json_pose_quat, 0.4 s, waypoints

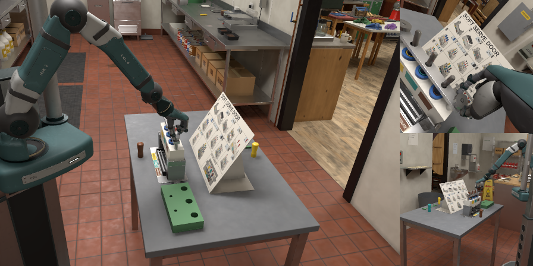R 241 501 1054, 0 0 -100, 37 93 0, 6, tips 3 30 124, 29 59 125, 6 44 70. Base. Camera 1001 -363 1714, -53 70 -49, 77 63 7
{"arm": {"position": [0.241, 0.501, 1.054], "rotation": [0.001, 0.186, 0.982, 0.002], "gripper": 0.006, "thumb": [0.003, 0.030, 0.124], "index": [0.029, 0.059, 0.125], "middle": [0.006, 0.044, 0.070]}, "base": [0.000, 0.000, 0.000]}

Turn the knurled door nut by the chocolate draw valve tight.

{"arm": {"gripper": 0.000, "thumb": [0.016, 0.037, 0.122], "index": [0.019, 0.052, 0.122], "middle": [0.006, 0.044, 0.069]}}
